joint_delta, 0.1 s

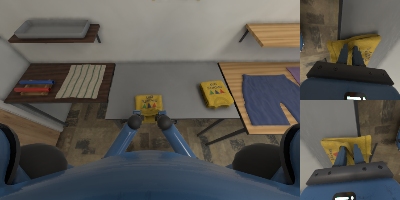R joints -33 -16 115 -18 -72 -55, 417 -78 43, 54 -1 -84, -84 1 -54, 24. L joints -31 -16 115 -17 -71 -57, 421 82 42, 54 0 -84, 84 0 54, 18. Torso joints 672. Base. Head 0 60. Camera 97 0 821, 50 0 -87, 0 -100 0

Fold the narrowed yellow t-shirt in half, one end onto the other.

R497496498498504505500 L498497499499504503507
